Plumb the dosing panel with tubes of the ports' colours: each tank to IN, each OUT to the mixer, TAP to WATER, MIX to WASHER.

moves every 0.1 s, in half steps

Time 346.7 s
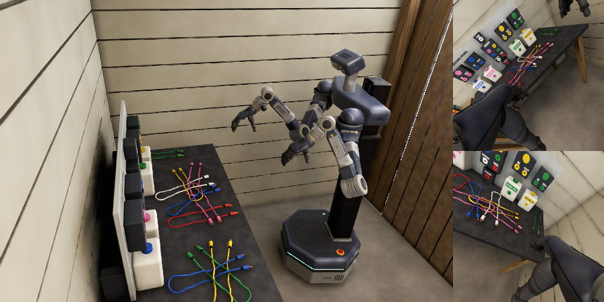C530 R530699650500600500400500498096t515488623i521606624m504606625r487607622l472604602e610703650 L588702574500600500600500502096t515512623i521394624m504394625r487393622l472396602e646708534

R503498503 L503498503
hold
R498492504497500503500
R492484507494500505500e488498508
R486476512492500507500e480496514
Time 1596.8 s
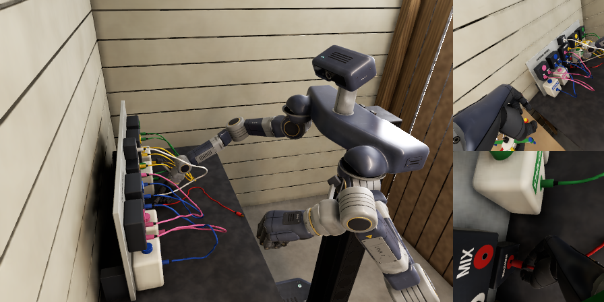C530 R422742536451552430483573566004t515532625i516559626m506543574r490540566l478540559e518665583 L529643389483596522595522480012t515472624i516434625m506456575r490460566l479461559e610660369

Ri501494500
Rt500505500i500499500
Rt500501499i500497499
Rt500507498i501490497m500500499r500500499
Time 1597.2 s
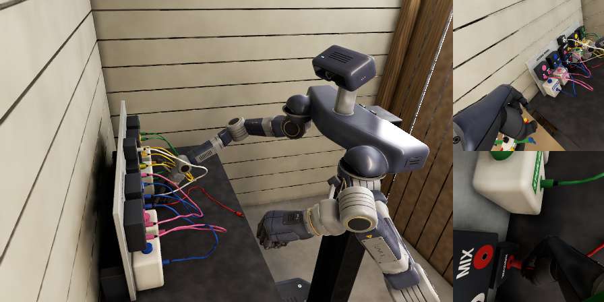C530 R422742537451552430483573566000t515536625i516557626m506543574r490540566l478540559e518665583 L529643389483596522595522479012t515472624i516434625m506456575r490460566l479461559e610660369

Rt501512496i503484495m500500497r500500497l500500498
Rt501516495i503482494l501500497
Rm500500497r500500497
Ri503483493m500500497r500500497l501501498
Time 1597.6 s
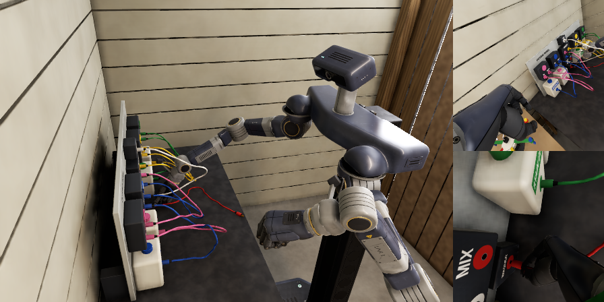C530 R422742537451552430483573566000t515536625i516554626m506544570r490540563l479540556e518665583 L529643389483596522595522479012t515472624i516434625m506456575r490460566l479461559e610660369

Rm500500497r500500497l500500498
Rt502519493i504480492m500500497r500500497l500500498
R497496500t502525490i504474488m500500497r500500497l500500498
R493494498m500500497l500501498
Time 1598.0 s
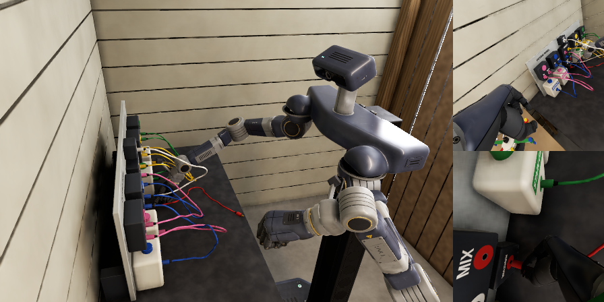C530 R422742537452552430483573566000t515536625i516554626m506544567r490540559l479540554e518665583 L529643389483596522595522479012t515472624i516434625m506456575r490460566l479461559e610660369

R492494497500500500500t503526489i505474487m500500497r500501498l500501498
R489492496r500501498l500501498
Ri505473487m500501498
hold
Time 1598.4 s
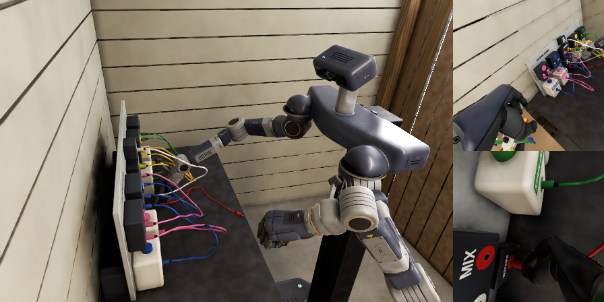C530 R422741537452553430484573566000t514537624i516554626m506544564r490541557l478541552e517665582 L529643389483596522595522479012t515472624i516434625m506456575r490460566l479461559e610660369

Rr499501499
hold
R490494495t504528487i506469484r500502499
R486494493t505531485i507466482
R484492493t505532485
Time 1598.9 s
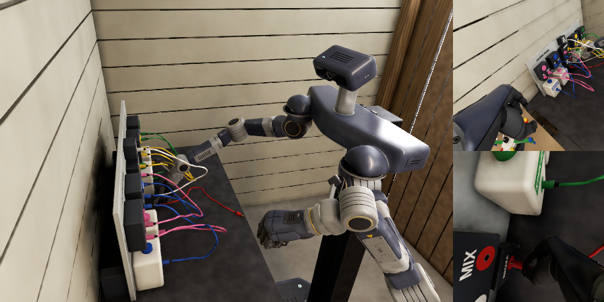C530 R422742537452553430484573566000t514538624i516555626m506545563r490543556l478541551e517665582 L529643389483596522595522479012t515472624i516434625m506456575r490460566l479461559e610660369

R481492490i507465481
R480490488
hold
hold
R477488485t507533483i508462479
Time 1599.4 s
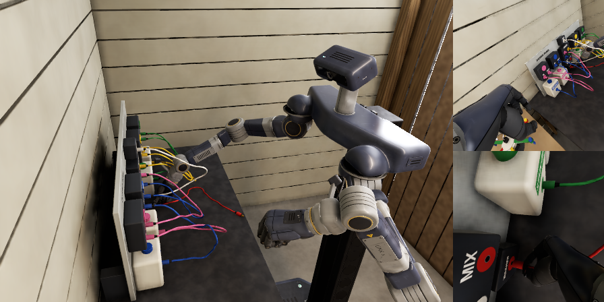C530 R421742537452554430485573567000t513539624i516555626m506545563r490543556l478541551e516665581 L529643389483596522595522479012t515472624i516434625m506456575r490460566l479461559e610660369

R474486482t507535482i509460477
R470484481t508535481i509459476
R469484479t508535481
R469484479
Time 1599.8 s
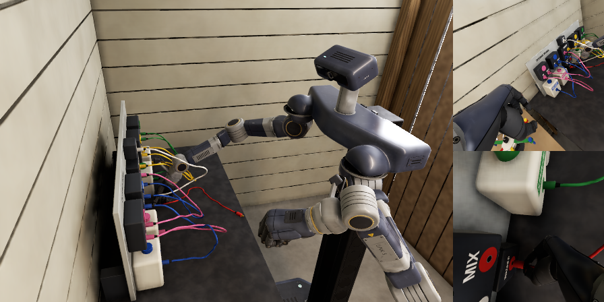C530 R421741537453555431486573567000t512541623i516557627m506545563r490543556l478541551e515665580 L530643389483596522595522479012t515472624i516434625m506456575r490460566l479461559e610660369

R469484479
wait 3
R469484476
hold
R468482475
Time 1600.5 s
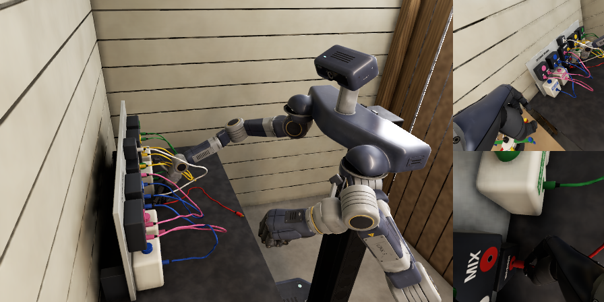C530 R421741537453555431487573567000t512542623i515558627m506545563r490543556l478541551e515665579 L530643389482596522595522479012t515472624i516434625m506456575r490460566l479461559e610660369

hold
R468482472
R468482472
hold
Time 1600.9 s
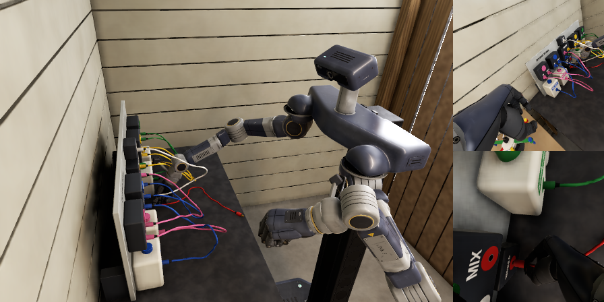C530 R421741536453555431487573567000t512543623i515559627m506545563r490543556l478541551e515665579 L530643389482596521595522479012t515472624i516434625m506456575r490460566l479461559e610660369

hold
R468482472t509535479i511452471
Ri511451470
R468482472
R468482472t509534479
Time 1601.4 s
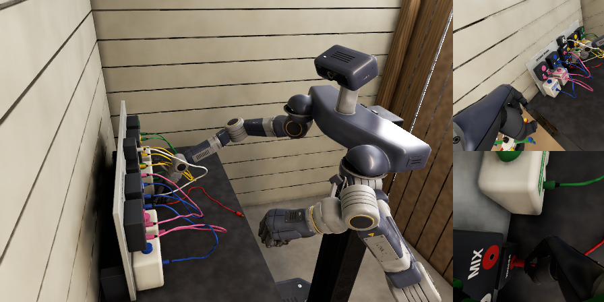C530 R420740535452555431486573567000t513545622i515561628m506545563r490543556l478541551e515664579 L530643389482596521595522479012t515472624i516434625m506456575r490460566l479461559e610660369

R471486475
R471484475
hold
hold
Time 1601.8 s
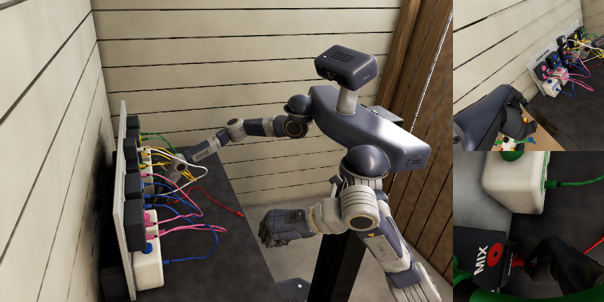C530 R420740535453555431487573567000t513546622i515562628m506545563r490543556l478541551e514664579 L530643389483596522595522479012t515472624i516434625m506456575r490460566l479461559e610660369

hold
R473488481t507530482i511450472e492494491
R479490484t506526485i509454476e495496497
R484494490t506523487i509457479
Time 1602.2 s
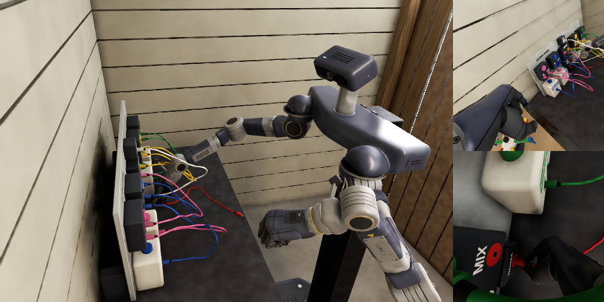C530 R420740535452555431486573567000t513545622i515562628m506545563r490543556l478541551e514663579 L530643389483596522595522480012t515472624i516434625m506456575r490460566l479461559e610660369

R489498496t505521489i508459481
R494500500t505521490i508461483
R500500503t504521490i507464484
R504500502t504521491i507466485
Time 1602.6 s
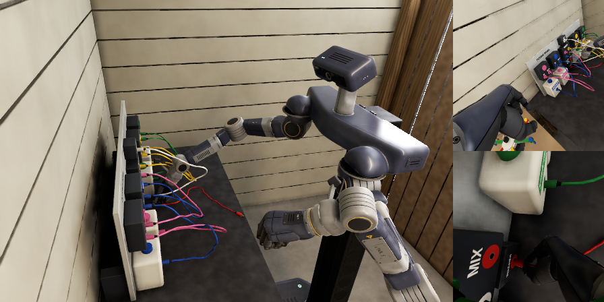C530 R421741536452553430484573566000t514542623i515558627m506545563r490543556l478541551e516664581 L529643388483596522595522480012t515472624i516434625m506456575r490460566l479461559e610660369

R507498502
R507498502i506467486
Rt503521491i506468486
hold
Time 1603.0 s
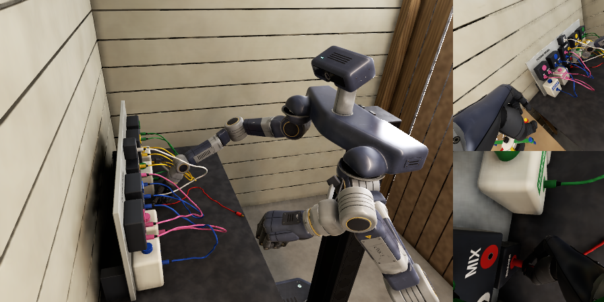C530 R421741536452552430484573566000t515541624i516557627m506545563r490543556l478541551e517664583 L529643388483596522595522480012t515472624i516434625m506456575r490460566l479461559e610660369

hold
hold
R504498502t503521491i505470487
R500498500t502514494i504478491m500500502r500499502l500500501
Rt501501499i501493497m500499507r500499503l501497503
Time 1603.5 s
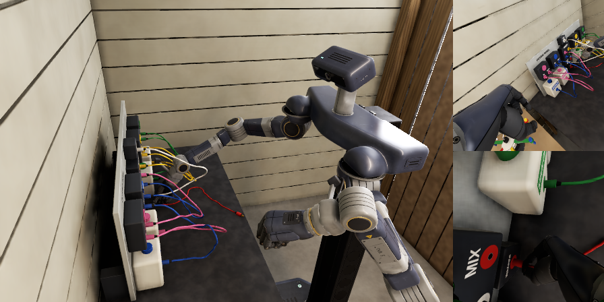C530 R421741536452552430484573566000t515540624i516557627m506545564r490542557l478541552e517665582 L529643389483596522595522479012t515472624i516434625m506456575r490460566l479461559e610660369

Rt501492500i500504498m500499509r500498508l501497506
R503496503t500491500i500506498m500499505r500499505l501498507
R504494507t500491500m500500502l500500506
R509492513502500499500t500496500i500504499m500500502r500500502l500501505
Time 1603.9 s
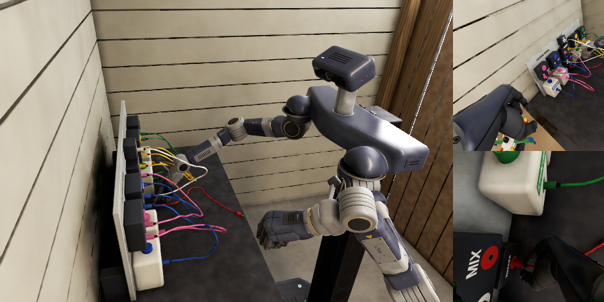C530 R421740537452552430483573566008t515531624i516563625m506543571r490541563l479539559e517665583 L529643388483596522595522479012t515472624i516434625m506456575r490460566l479461559e610660369

R515490514503500500500i499501500l500501502
R523484512504500499500t500501501m500500502r500500502
R533482508506500498500r500500502l500500499
R545482503507500499500m500500501e511470528
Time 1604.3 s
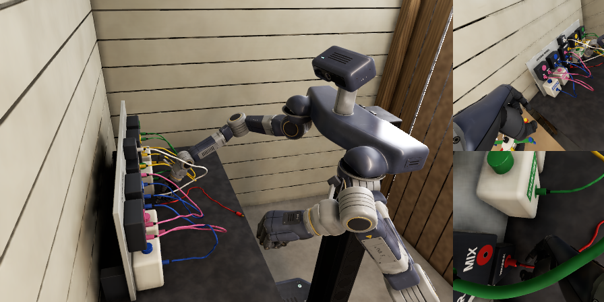C530 R427738539452556432484571569008t515531625i515563625m507543574r491541565l479539560e519661587 L529643389483596522595522479012t515472624i516434625m506456575r490460566l479461559e610660369

R552482500509500498500e515468530
R558484500507500496500e516474528
R564486501506500498500e520478530
R568492505504498499500e529484533
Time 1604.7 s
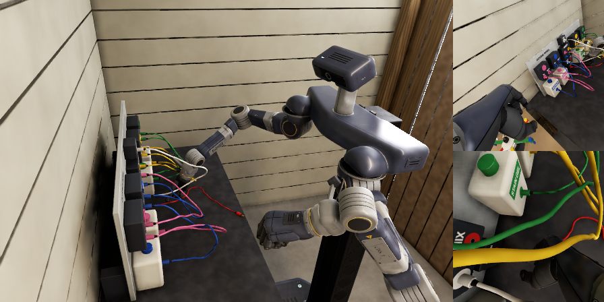C530 R438735539453560435486567573007t515531625i515563625m507543574r491541566l479539560e523655594 L529643388483596522595522480012t515472624i516434625m506456575r490460566l479461559e610660369

R570498511503494500500e536490535
R571504515500488500500e545498538
R572508517498484501500t500496500i500503501e547496536
R571510518500480503500
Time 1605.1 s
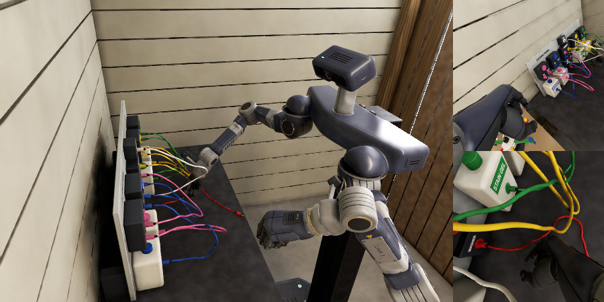C530 R455736542459560431478566571010t515529625i515565625m507543574r491541566l479539560e533653603 L529643389483596522595522479012t515472624i516434625m506456575r490460566l479461559e610660369

R570510517504476505500i500502500e558506534
R567506511509474508500e562518529
R563504506513474510500e555512524
R555502506516472513500
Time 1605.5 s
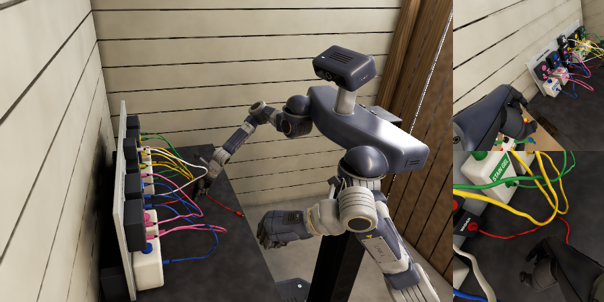C530 R470737544468563429460559570013t515527625i515565625m507543574r491541566l479539560e546656610 L529643389483596522595522479012t515472624i516434625m506456575r490460566l479461559e610660369

R549502502517472514500
R543500500517472514500
R537498500516472515500
R531498500513470515500
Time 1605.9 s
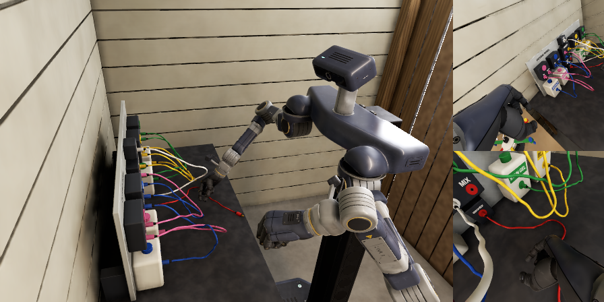C530 R478738545475569432442546567013t515527625i515565625m507543574r491541566l479539560e554656612 L529643389483596522595522479012t515472624i516434625m506456575r490460566l479461559e610660369

R530498498513470515500e521490509
R526498499511470516500
R524498498510468515500
R523498499509468513500
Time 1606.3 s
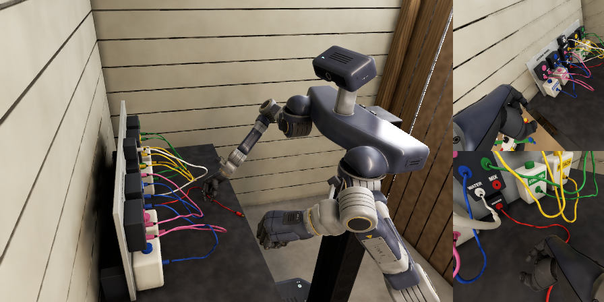C530 R484737544484573433420531552013t515527625i515566625m507543574r491541566l479539560e559654614 L529643389483596522595522480012t515472624i516434625m506456575r490460566l479461559e610660369

R521498497506468513500
R521498497505468515500
R523498499503468513500
R524498498503466510500
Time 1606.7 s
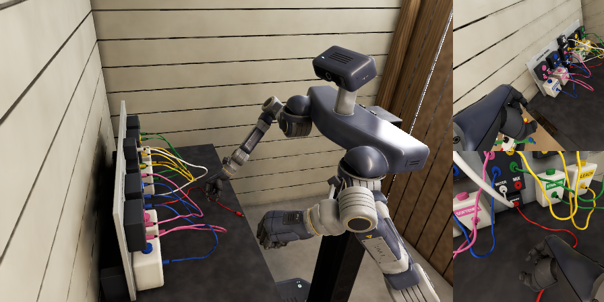C530 R489737543494574433407521532013t515527625i515566625m507543574r491541566l479539560e563652615 L529643389483596522595522479012t515472624i516434625m506456575r490460566l479461559e610660369

R524500498502464509500
R524500498499464508500
R524500498498466507500
R526500496498466504500
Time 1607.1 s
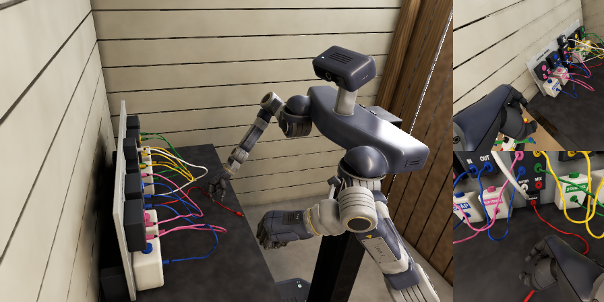C530 R495738543507574433401515506013t515527625i515566625m507543574r491541566l479539560e560646616 L529643389483596522595522479012t515472624i516434625m506456575r490460566l479461559e610660369

R527502495497464503500e476480497
R526502496497464503500e475484495
R526502496497464503500e474490494
R527502495497464503500
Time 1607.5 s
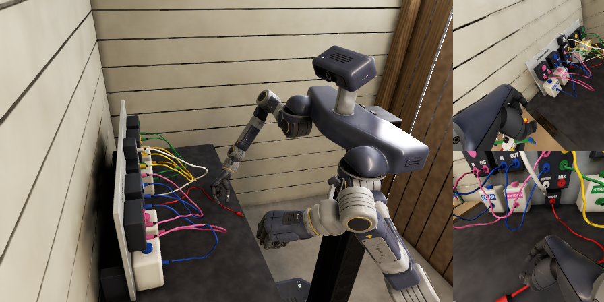C530 R501738542522573435403513481013t515527625i515566625m507543574r491541566l479539560e555643615 L529643389483596522595522480012t515472624i516434625m506456575r490460566l479461559e610660369

R527504495498464501500
R525504495498464501500
R525504495496464501500
R526504494496464501500e472506489
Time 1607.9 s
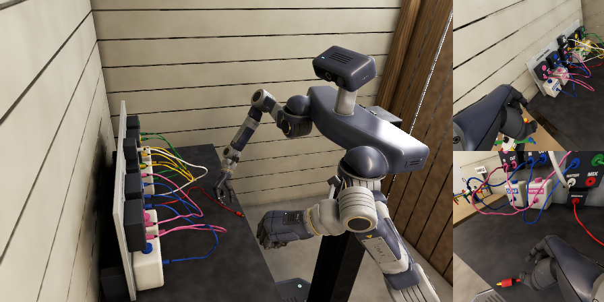C530 R507739541540572443413511452013t515527625i515566625m507543574r491541566l479539560e549641613 L529643389483596522595522480012t515472624i516434625m506456575r490460566l479461559e610660369

R526504494497464500500e479512491
R525504492497464497500e482518492
R525504492497466497500e481520490
R522502495497472500500e485514492
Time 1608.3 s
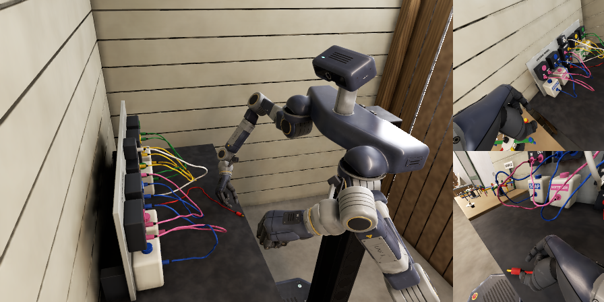C530 R513740539555570455429511431013t515527625i515566625m507543574r491541566l479539560e545645611 L529643389483596522595522479012t515472624i516434625m506456575r490460566l479461559e610660369

R516502497498480501500e490508495
R509500498500490500500e495506497
hold
hold
hold
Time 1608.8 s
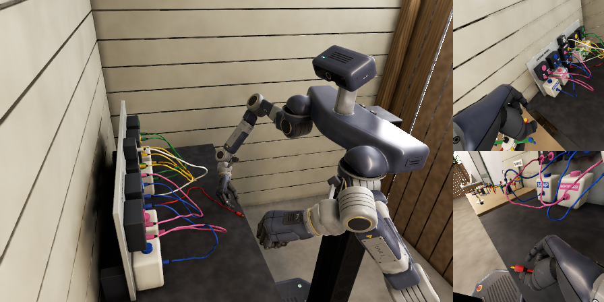C530 R515740539558570458433511426013t515527625i515566625m507543574r491541566l479539560e543646610 L529643389483596522595522480012t515472624i516434625m506456575r490460566l479461559e610660369

R506506498497498503500
R509512492494496505500e515530503
R514520488491494508500e527548503
R518526487489492509500e528558499
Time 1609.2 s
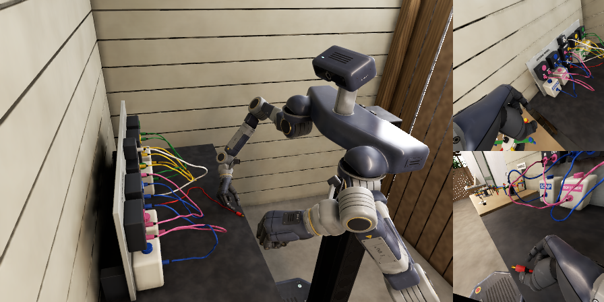C530 R516743537556570457435505424013t515527625i515566625m507543574r491541566l479539560e547652611 L529643389483596522595522480012t515472624i516434625m506456575r490460566l479461559e610660369

R516526489492494507500e527550498
R512522490495496504500e516540494
R506520492
R505518493
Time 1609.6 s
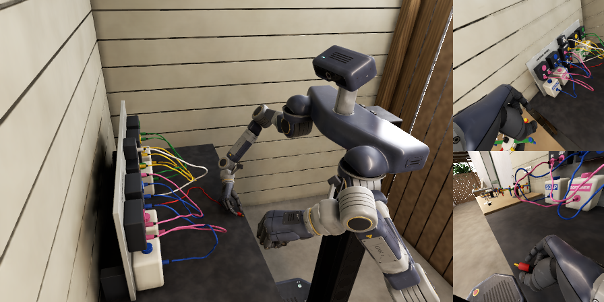C530 R519748535555571456438500422013t515527625i515566625m507543574r491541566l479539560e551661610 L529643389483596522595522480012t515472624i516434625m506456575r490460566l479461559e610660369

R503512495
R502506499
hold
R503502500
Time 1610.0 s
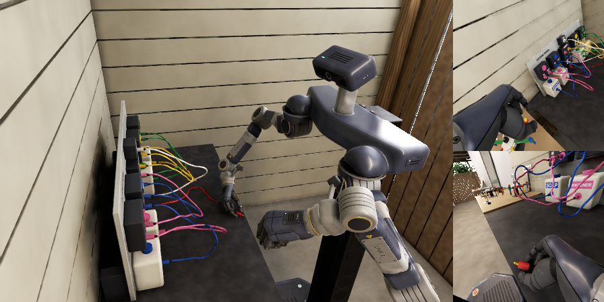C530 R519750535556570456438500422013t516527625i515566625m507543574r491541566l479539560e550662609 L529643389483596522595522479012t515472624i516434625m506456575r490460566l479461559e610660369

Rt499506499i500497500
Ri500496500
Rt499506499
Rt499504500i500495500
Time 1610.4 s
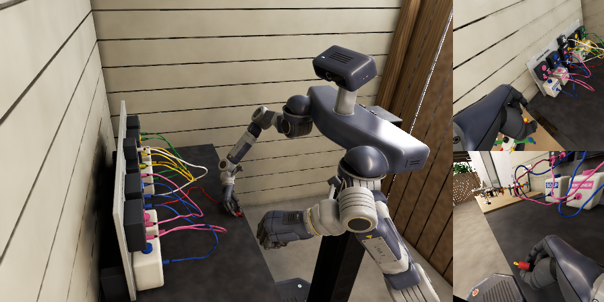C530 R519750534556570456438500422006t516532624i516563625m507543574r491541566l479539560e550662609 L529643388483596522595522480012t515472624i516434625m506456575r490460566l479461559e610660369

Ri500495500
Rt499503500i500495500
Rt500504499i501494498l500500499
Rt500513496i502486495m500500497r499500498l500500498
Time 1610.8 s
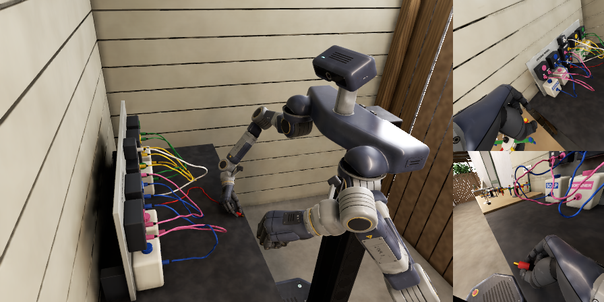C530 R519750534555571456438500422004t516533624i516560626m507543574r491541566l479539560e550662609 L529643388483596522595522480012t515472624i516434625m506456575r490460566l479461559e610660369

Rt501520493i503479492r499500497l501500497
Rt501521492i504479492m500500497
Rm500500497r500500497l501501497
Rm500500497r500500497
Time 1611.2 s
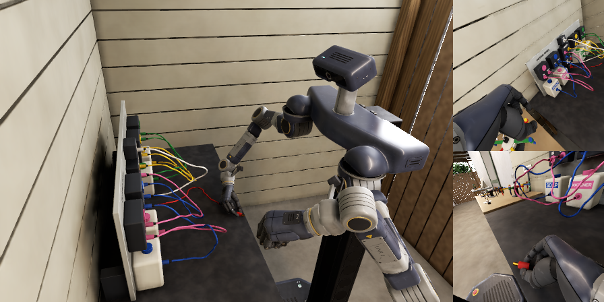C530 R519750534556571456438500422002t516534624i518559626m507544571r490540563l479539557e550662609 L529643389483596522595522479012t515472624i516434625m506456575r490460566l479461559e610660369

Rt501520493m500500497l500500498
R500498500m500500497r500500497l500500498
R499494498
R496488498500504500500t500517494i499483493m500500497r500501497l500501498
